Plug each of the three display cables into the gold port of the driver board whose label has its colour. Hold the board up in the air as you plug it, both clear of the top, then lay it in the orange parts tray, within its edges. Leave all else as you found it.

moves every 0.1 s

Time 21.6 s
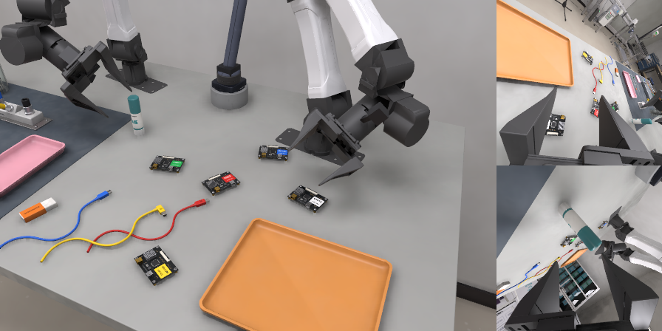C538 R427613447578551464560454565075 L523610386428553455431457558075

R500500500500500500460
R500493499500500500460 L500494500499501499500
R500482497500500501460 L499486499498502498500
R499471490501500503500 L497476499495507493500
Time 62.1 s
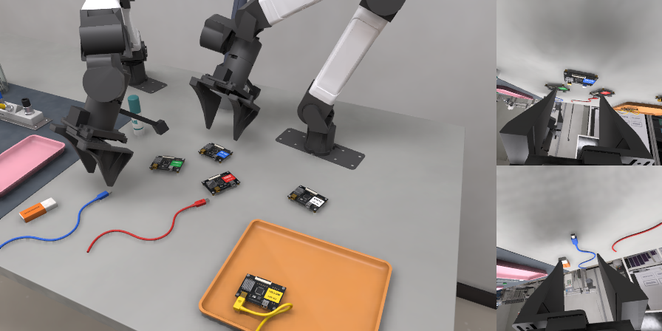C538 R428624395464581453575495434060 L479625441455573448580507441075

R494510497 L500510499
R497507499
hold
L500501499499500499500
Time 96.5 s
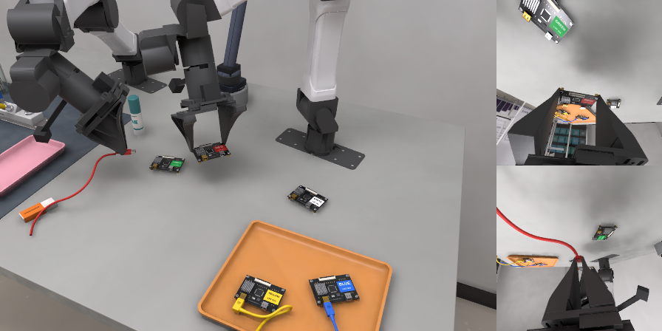C538 R439611406569573497492512599010 L474615414509591459593507537064

R490435520488503496500 L487455517496548502500
R490444522489502496500 L489461517493550502500
R492451522489502497500 L489466515491550502500
R493454521489502497500 L489469514488550502500
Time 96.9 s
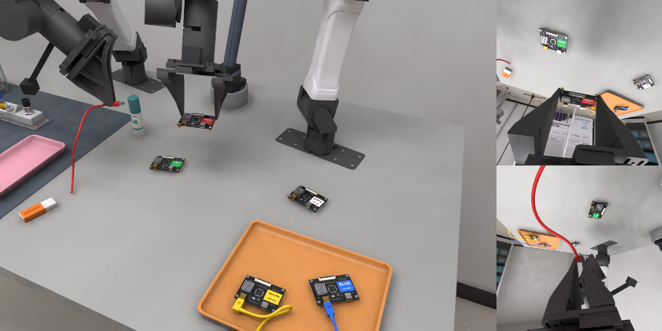C538 R436591413571568485496525597010 L470601419482588455597509479064

R494457522489502497500 L488471512485550501500
R494460523489502497500 L487472511483549501500
R495464525490502497500 L487473509480548501500
R497467525490502497500 L486472508478546502500
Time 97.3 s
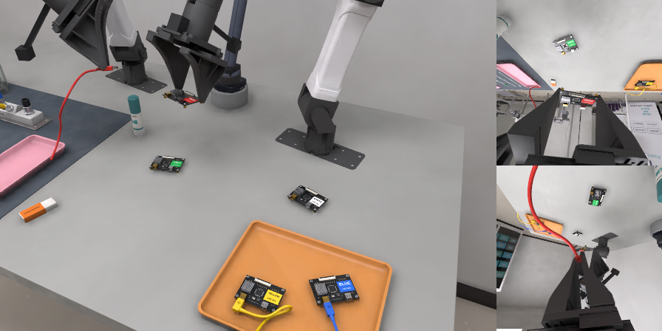C538 R433578420573564475500536593010 L466591423455579457569500428064

R501470526491501497500 L484469508475544503500
R505472526491501497500 L481465508473543505500
R508476525491501498500 L479464509472540505500
R509481521492502499500 L479465508473534506500
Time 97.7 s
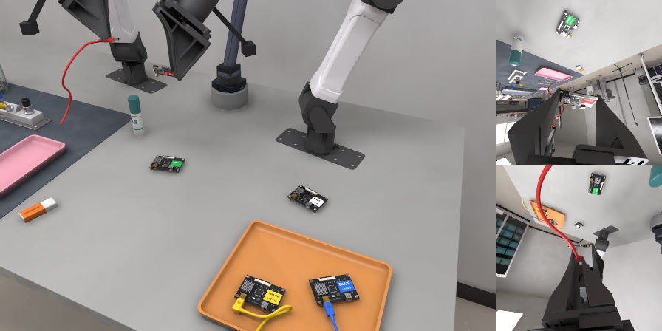C538 R434568429574559468502546589010 L460580425432564463526474407064

R515486517493501499500 L479470508477527505500
R521491512494500498500 L478478507483521504500
R522495508 L480485505488514502500
R518498504 L484490504
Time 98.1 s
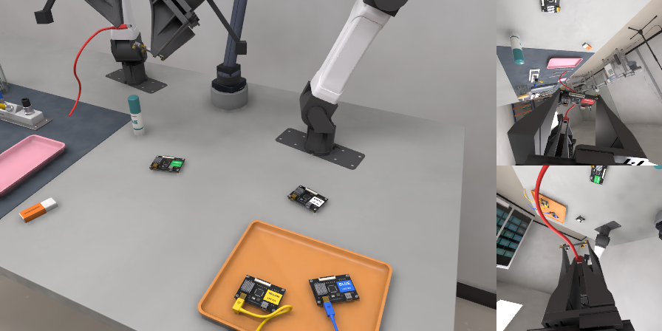C538 R440565434575555464504552586010 L453573427421553470503453412064

R511499502
R506499501499501500500
hold
hold
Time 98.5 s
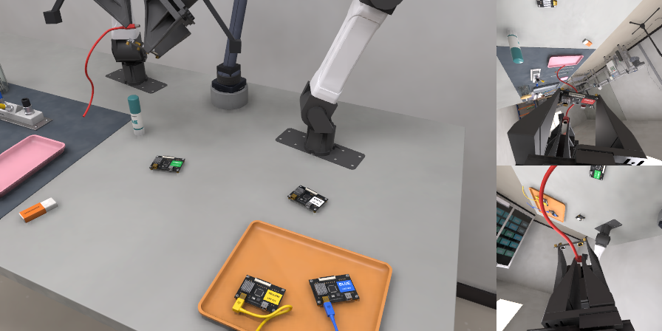C538 R443565434575555463504552585010 L451572427420553470501452413064

hold
hold
hold
R500499501499500500500
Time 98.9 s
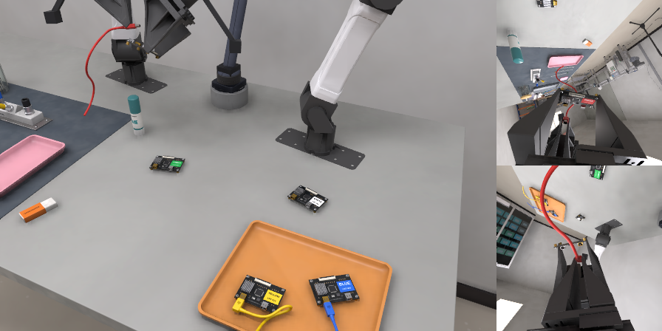C538 R443565434575555463504552585010 L451572427420553470501452413064

hold
hold
hold
hold
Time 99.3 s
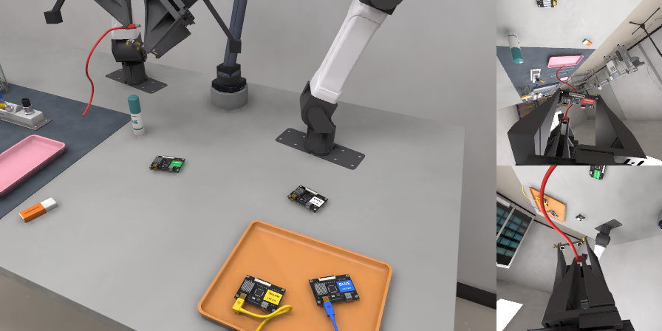C538 R443565434575555463504552585010 L451572427420553470501452413064

hold
hold
hold
R502505499498500497500 L496497502500502502509
R503512498498500495500
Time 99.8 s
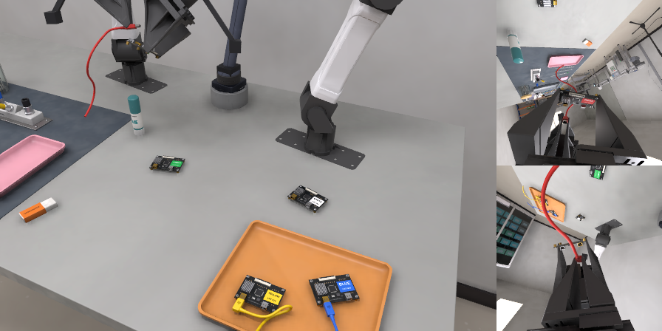C538 R443565434575554462505553585010 L451572427420552470501452413064

R502517495498499496500 L497497502
R498517492499499498500
R495516491
R494517490
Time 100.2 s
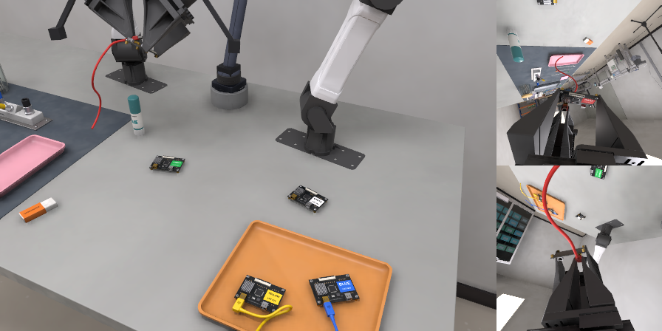C538 R444570433578550463506553584010 L451571427420552471500451413065

R493519489
R493521489
R495520489 L497497502500501502500
R498518491
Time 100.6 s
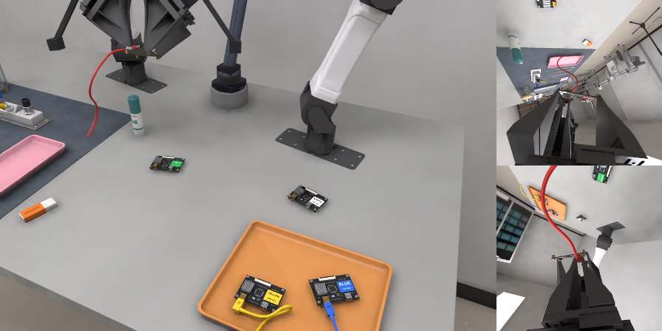C538 R443574430578550463506554584010 L452572427421553470500451413065

R498514493
hold
hold
R497507497502501501500
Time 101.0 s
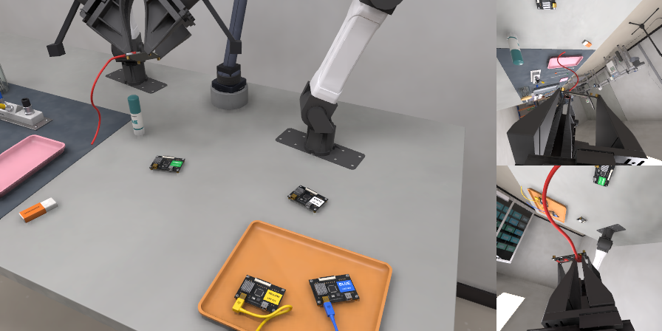C538 R443576429578550463506554584010 L452572427421553470500451413065

hold
hold
hold
hold
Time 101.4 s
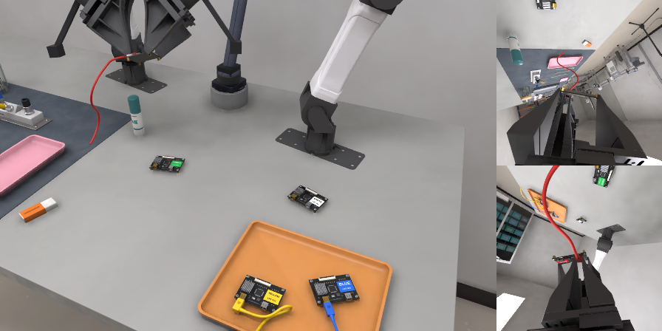C538 R443577429578550463506554584010 L452572427421553470500451413065

hold
hold
R493506499501499498500 L498497502500501501490
R487507500500498495500 L500500500500500500500
R483507499500498495500 L501500500
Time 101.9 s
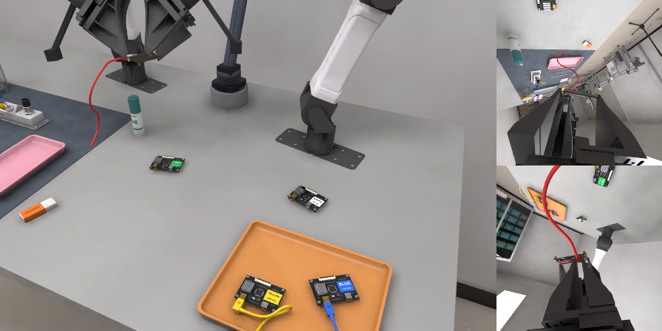C538 R440578429580547464507554584010 L452573427421553470500451413064

R485506498
R492507497
R498507497
R501504498500500500500
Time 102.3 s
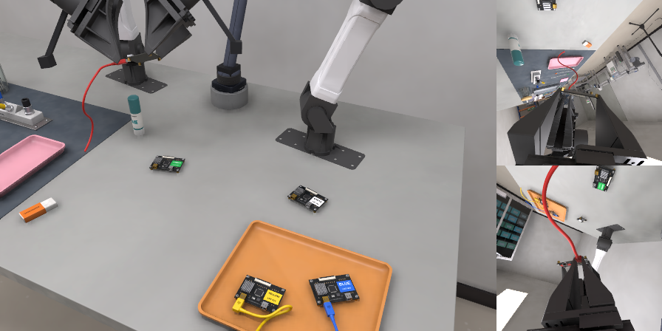C538 R438580428581546465506553584010 L452573427421553470500451413064

R501502499
R501501499
R501501500500500500500
hold
hold
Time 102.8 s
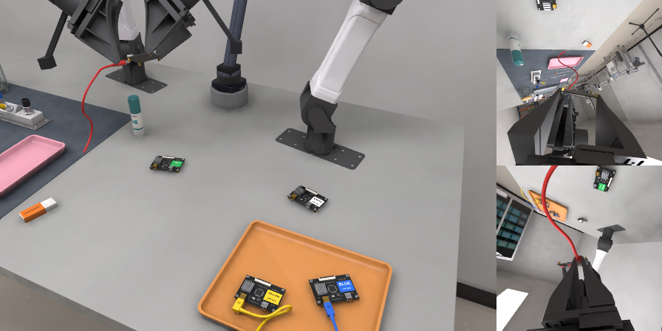C538 R438580428581546464507553584010 L452573427421553470500451413064

hold
R504501500499498499500
R507501500499497499500 L501500500500500500500
R507500501
R505499501500499499500
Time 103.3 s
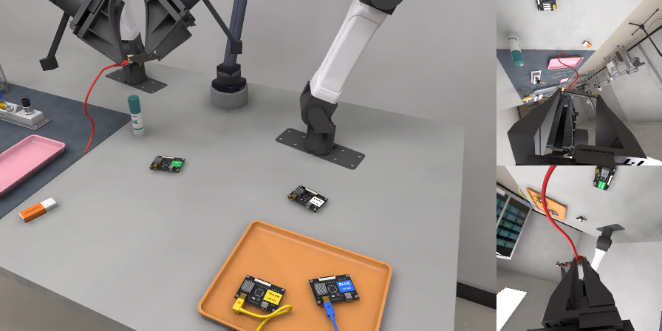C538 R439580428582545466506554584010 L452573427421554470500451413064

R504498501
R504497501 L500499500
R506497502499499499500 L499499501500500501500
R506496502 L498498502
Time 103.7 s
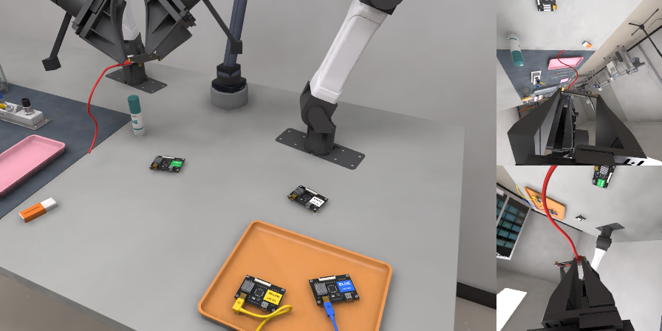C538 R440580428583545466506553584010 L452573427421554470500451413064

R506496502 L497498501501500502500
hold
R505496502499498498500
hold
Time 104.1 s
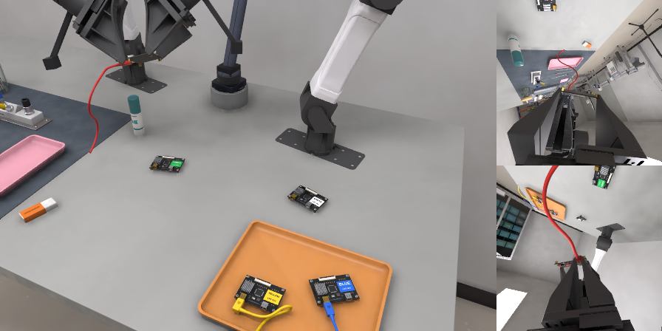C538 R440580428582545465506553584010 L452573427421554470500451413064

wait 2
R507492500497497496500 L495499505502502502500
R509489498494495494500 L493501508503503502500
R512483496491494494500 L492503512504505501500
R513478495489493494500 L491506516505507501500
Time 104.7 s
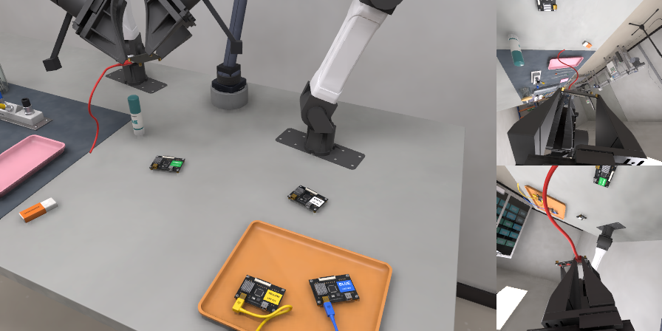C538 R441579428583544465507554584010 L452573427421554470499451413064

R515477495489493494500 L489506517506507501500
R517476498490492493500 L488504516506506502500
R522480505494491491500 L485497511504504505500
R526483511498490490500 L483490506502502508500
R527484512498489490500 L483489505502501509500
